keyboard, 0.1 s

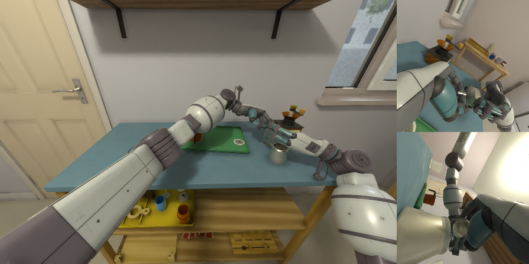R 343 279 527, -37 -2 93, -81 -48 -33, 53, tips 21 21 153, 34 94 155, 9 94 155. L 328 286 566, 35 47 -81, -87 -15 -46, 0, tips 24 -44 133, 27 -69 135, 9 -55 79. Camera 1303, 0 47 88, 100 0 0

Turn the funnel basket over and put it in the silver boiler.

R> x19 thumb 1 13 -2 index 0 -8 -1 middle 0 -7 -1
